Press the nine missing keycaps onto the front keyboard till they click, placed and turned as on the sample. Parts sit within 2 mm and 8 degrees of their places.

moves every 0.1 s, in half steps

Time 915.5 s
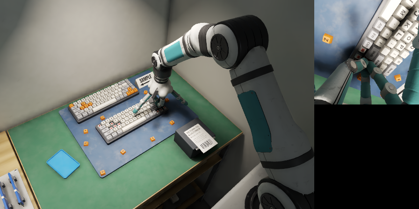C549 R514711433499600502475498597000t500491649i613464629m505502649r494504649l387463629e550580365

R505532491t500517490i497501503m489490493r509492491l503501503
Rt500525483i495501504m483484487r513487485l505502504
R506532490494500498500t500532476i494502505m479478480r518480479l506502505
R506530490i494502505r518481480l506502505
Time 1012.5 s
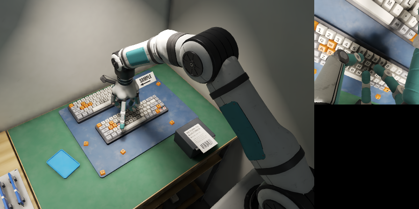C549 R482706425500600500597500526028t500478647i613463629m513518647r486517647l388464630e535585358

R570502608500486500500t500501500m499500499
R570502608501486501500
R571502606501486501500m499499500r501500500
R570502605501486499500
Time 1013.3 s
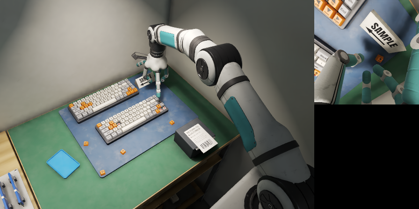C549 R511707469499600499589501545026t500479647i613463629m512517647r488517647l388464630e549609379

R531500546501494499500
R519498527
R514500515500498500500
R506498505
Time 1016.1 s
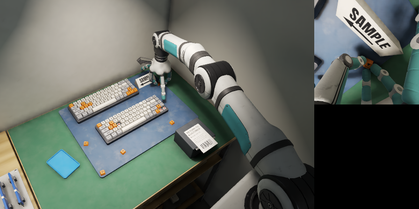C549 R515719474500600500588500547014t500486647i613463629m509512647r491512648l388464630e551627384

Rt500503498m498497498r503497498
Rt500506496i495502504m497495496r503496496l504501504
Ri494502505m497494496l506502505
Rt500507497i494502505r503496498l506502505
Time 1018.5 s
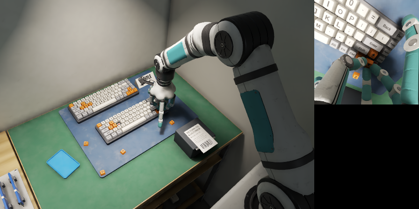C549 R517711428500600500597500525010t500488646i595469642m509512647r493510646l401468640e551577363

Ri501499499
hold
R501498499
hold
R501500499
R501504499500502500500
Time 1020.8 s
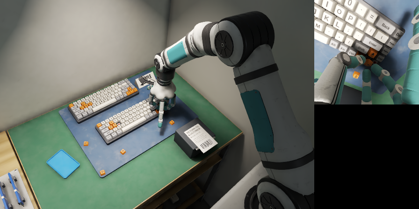C549 R518710428500600500597500523018t500483646i609464632m510514647r490514646l394466635e551577363

R503492497500504503500t500496500m502503500r498503500
R507480495503512505500i503499498l496499497
R511474494505522510500r498503500l496499497
R514476491506532514500l496499496
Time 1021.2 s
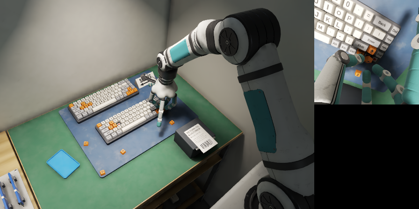C549 R518707428497600502599503515024t500479646i613463629m512516647r488516646l390464632e554573360

R515484489508536521500l497499497
R515492489511536526500l497499497
R514500491510532528500
R511502494510524525500
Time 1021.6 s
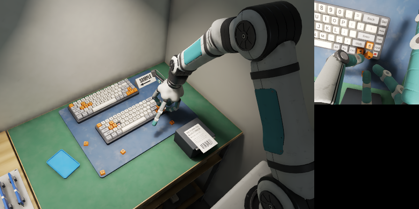C549 R521705426481597512597520490026t500479646i613463629m512517647r488517646l390464631e559567357

R508504494510518522500l497499497
R507504495508516521500
R507506495507514519500
R505508497505512518500
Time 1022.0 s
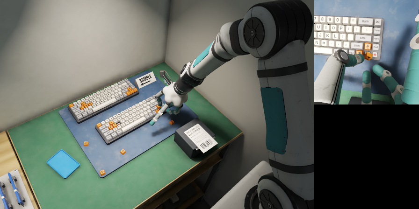C549 R521706425469593522591535480026t500479646i613463629m512517647r488517646l389464631e562566356

R504508498507510517500
R501512499505510515500
R497520500504510514500
R495528503503508511500
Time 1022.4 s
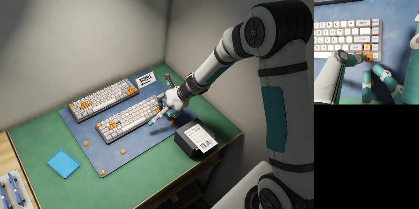C549 R521710425461588528585546475026t500479646i613463629m512517647r488517646l389464631e563567358

R491528508502504507500
R492522506
R496510502501500501500
hold
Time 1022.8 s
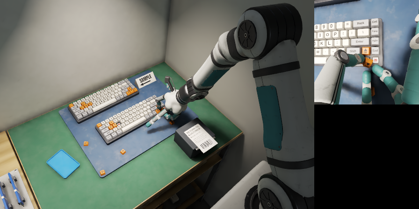C549 R520714427459586529583549474025t500479646i613463629m512516646r488517646l389464631e562571362

hold
R497500500t500501500r500499500l498499498
Rt500504500m498497501r502496500
Rt500508500m496494501r504494500
Rt500505500m498497500r503496500
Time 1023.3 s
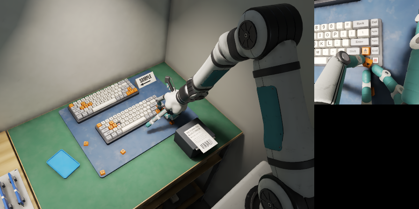C549 R520714427459586530583549473020t500483647i613463629m510515647r489514647l388463630e562571362

Rt500505500m497496500r503496500
Rt500501500m500499500r501499500
Rt500503498i498501502m498497499r502498498l501500501
R499496499t500506496i494502505m497495497r503496497l504501504
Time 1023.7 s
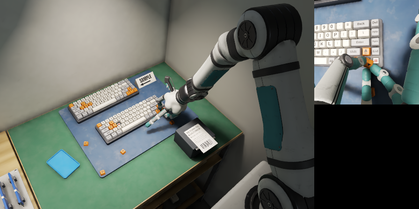C549 R520714427459586530583549474013t500486647i613463629m509512647r492511646l388463630e562571362

R500482497l507503507
R504466496500498500500t500504498i494502505l507503506
R504466496498494493500t500502499i494502505r501500500l506502505
R501478499496490486500i494502505m498495498
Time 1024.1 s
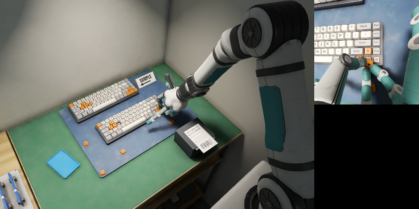C549 R520709426460587528585547475010t500487646i606466635m508512646r493509645l397467637e563568358

R499486501496488483500i494502504
R499490501496486483500i495502503
R499492501496484483500
R499494501496484483500i496501502
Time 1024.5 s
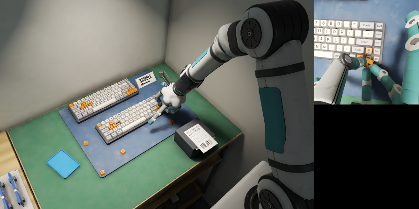C549 R519707427468592522592536483010t500487646i599468640m508512647r493509645l398467638e561567357

R497494500493482481500
R497494500492478476500
R497494503491476474500
R497494503490474472500
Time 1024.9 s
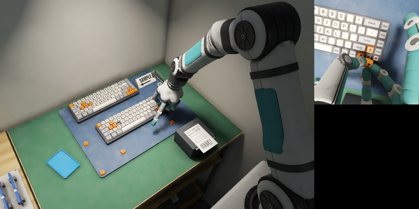C549 R519707427481597512598519496010t500487646i597469641m508512647r493509645l398467638e558569358

R496496504489472474500
R493502505489472477500
R493510505490476481500
R496520504494484486500
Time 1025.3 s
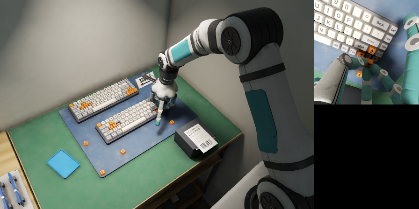C549 R518707428497600502599503515010t500487646i597469641m508512647r493509645l398467638e553574361

R499520501497492495500
R500510500499496499500
R501500499
hold
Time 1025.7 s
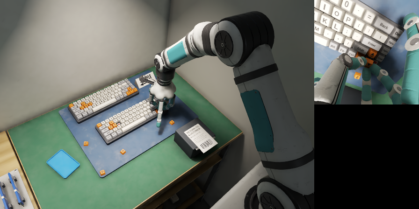C549 R518710428500600500598500519010t500487646i597469641m508512647r493509645l398467638e551577363

hold
R500500500500496492500
R500502500498492485500
R501504499
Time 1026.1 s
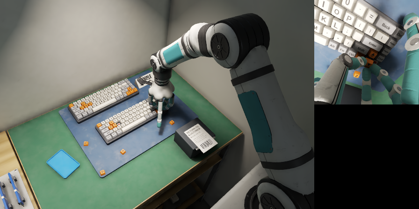C549 R517711428507600499597494522010t500487646i597469641m508512647r493509645l398467638e550578363

R501504499
hold
hold
hold
R503500500500498500500
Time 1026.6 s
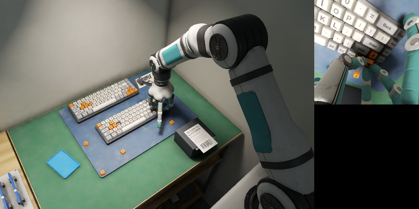C549 R517711428507600499597494522010t500487646i597469641m508512647r493509645l398467638e549579363

R503502500499496499500t500502499m498494497r502500499
hold
Rr502499499
Rt500503499i498501501m496494496
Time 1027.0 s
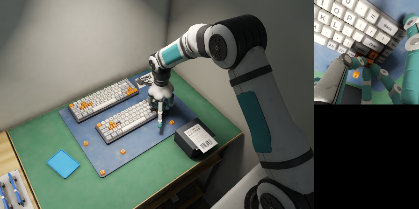C549 R517711428507600498597493524010t500487646i597469641m509511647r494509645l398467638e549580364

Rt500504499i496501502m496493496r502498499l501500500
Ri496501503l502501501
R503500500500504500500i496501502
R504498498500508500500i496501502
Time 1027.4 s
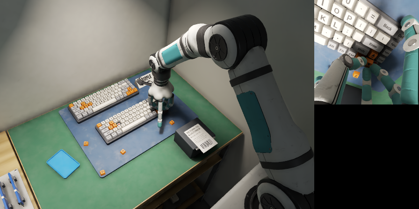C549 R517711428507600498597493523009t500487646i593470643m509511646r494509645l403468642e549579364

hold
Rt500503498m497495497r501500500
Ri502500500r500501500l495498496
Ri503499499l494498496
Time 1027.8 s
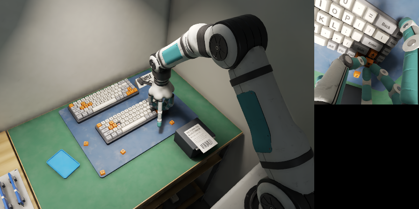C549 R518711428507600498598493521010t500486646i591470644m509511646r494509645l404469643e549579364

Ri504499498l493498495
Ri503499498l493498495
Ri503499498
R503500500
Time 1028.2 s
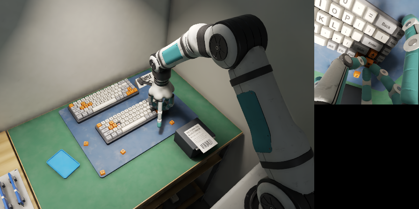C549 R518711428507600498598493521010t500486646i595469642m508511646r493509645l400468640e549579364

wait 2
Rt500501500m499498499l498499499
Rt500501500m500499500l500500501
Rt500499500m500501500r500501500
Rm500501500r499501500
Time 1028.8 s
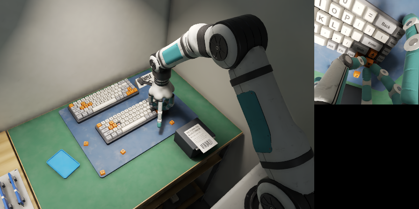C549 R518711428507600498598493521011t500486647i596469642m509512647r494510645l400468640e549579364

Rt500498500m501501499r499501500
Rt500498500r498502500
Rt500497500m501501499
Rt500496500r499501500
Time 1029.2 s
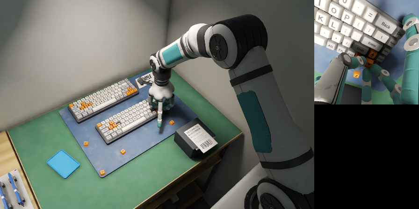C549 R518711428507600498598493521014t500485646i596469642m510513646r492511645l402468641e549579364

Rt500496501
hold
hold
hold
R501496499502500504500
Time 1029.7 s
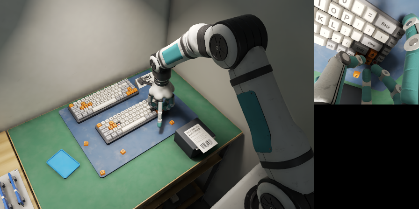C549 R518711428507600498598494521016t500483646i596469642m510514646r492512645l402468641e549579364

R503492500503500511500
R503490500504500514500t500499501l497499498
Rt500501500i509497495m500500501r499501501l493498495
Rt500501500i513496491r498502502l491497493
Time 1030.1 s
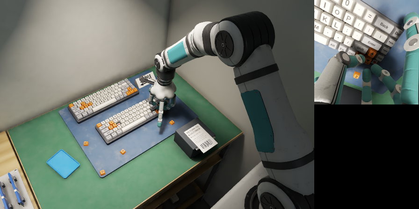C549 R518710428500600500598500521017t500482647i601467639m510514646r492512645l398467639e551577363

Ri512496491m500501501l494498496
Ri506498495l492497493
R499498499t500503500i507498493m498497500r501498500l492497493
R493498499t500505500m497495500r503496500
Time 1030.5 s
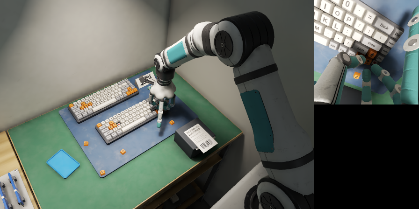C549 R517710428500600500598500521017t500484647i608465633m510513647r491513647l390464631e551577363

R492498500t500505500
R494500500t500505500m496495500r503496500
Rt500505500m496495500r503496500
R503500500t500505500m496495499r503496500
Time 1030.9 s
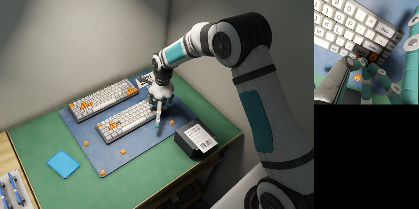C549 R516710429500600500598500521005t500490647i609465633m507508648r493508647l388463630e551578363

R503502500t500505500m495494501r504495501
R501506499t500505500r505495501
R501506499500504500500t500507496i503499497m493493496r506494495l501500500
R501510499500512500500t500511493i498500501m491490494r509492492l505502505
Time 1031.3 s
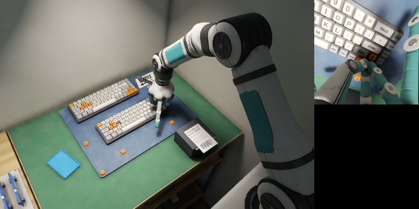C549 R516711429500600500598500518000t500493647i608465633m505504649r493504649l389464631e550578363

R501520499499514501500t500505497i495501504m495495498r506496497l508503507
R501536496i497501502
R502544494t500504498i501500499m496496498r506497498l502501502
Rt500505497m497497498l501500500
